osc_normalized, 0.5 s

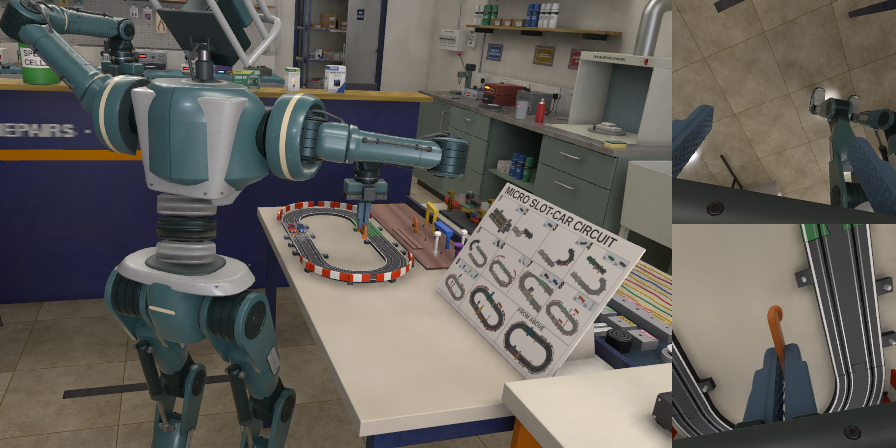R 373 -277 72, 0 0 -100, 52 -85 0, 4. L 326 445 320, 0 0 -100, 0 -100 0, 110. Base. Camera -1078 -675 581, 90 29 -33, 33 -94 6

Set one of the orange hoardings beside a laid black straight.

[-0.364, 0.597, -0.002, -0.007, 0.006, 0.053, 0.99, 0.000, 0.000, 0.000, 0.000, 0.000, 0.000, -1.00, 0.000, 0.000, 0.000]
